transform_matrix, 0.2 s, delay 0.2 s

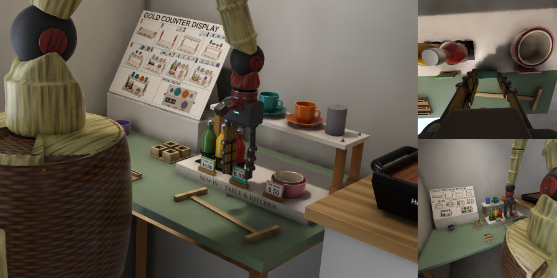R 441 -268 50, 0 0 -100, -28 -96 0, 49. Base. Camera -961 -854 635, 85 41 -32, 45 -89 5
matrix: 0.960 -0.278 -0.004 0.441 -0.278 -0.960 0.000 -0.268 -0.004 0.001 -1.000 0.050; gripper: 0.049
base: 0.000 0.000 0.000

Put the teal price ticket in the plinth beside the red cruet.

matrix: 0.960 -0.279 -0.004 0.441 -0.279 -0.960 -0.001 -0.268 -0.004 0.002 -1.000 0.046; gripper: 0.045
